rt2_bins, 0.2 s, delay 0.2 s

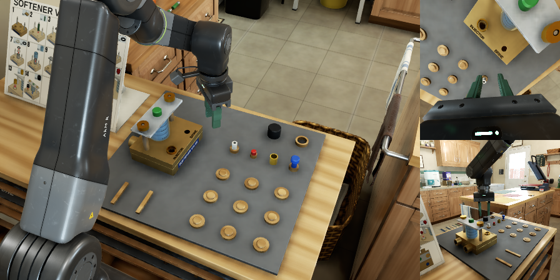R 601 -12 954, 0 0 -100, 68 74 0, 35. Base. Camera -120 -365 1677, 63 32 -71, 44 -90 -1

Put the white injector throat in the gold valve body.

0 132 115 113 128 128 126 174 128 128 128
